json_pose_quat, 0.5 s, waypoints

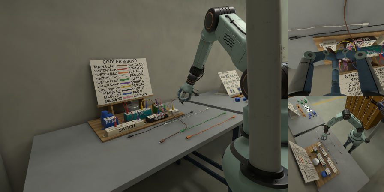R 550 -220 940, 42 16 -89, 44 82 36, 0, tips 0 -8 130, 9 2 134, -8 2 134. Base. Camera -175 567 1227, 82 -53 -22, -55 -83 -6
{"arm": {"position": [0.550, -0.220, 0.940], "rotation": [0.185, 0.262, 0.937, 0.139], "gripper": 0.000, "thumb": [0.000, -0.008, 0.130], "index": [0.009, 0.002, 0.134], "middle": [-0.008, 0.002, 0.134]}, "base": [0.000, 0.000, 0.000]}

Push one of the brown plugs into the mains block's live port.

{"arm": {"position": [0.588, -0.059, 0.958], "rotation": [0.256, 0.417, 0.802, 0.343], "gripper": 0.005, "thumb": [0.000, 0.002, 0.123], "index": [-0.012, -0.007, 0.116], "middle": [0.013, -0.007, 0.116]}}
